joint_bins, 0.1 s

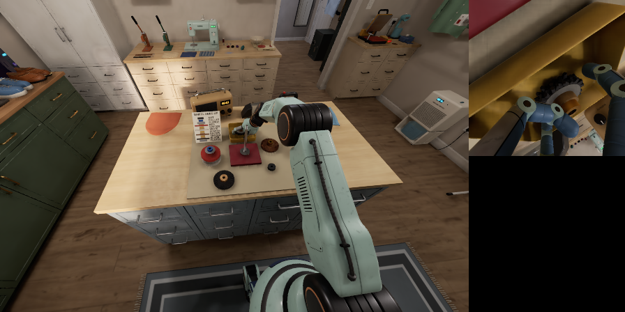R joints 0 56 65 32 31 -57, 736 71 19, 42 27 -86, 72 48 50, 82, tips 0 27 100, 52 29 147, -51 30 147. Torso joints 300. Base. Head -6 51. Camera 46 202 667, 62 -7 -78, -11 -99 0

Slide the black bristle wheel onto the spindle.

128 124 129 126 130 131 146 128 128 128 128 128 128 128 128 128 128 128 128 128 128 128
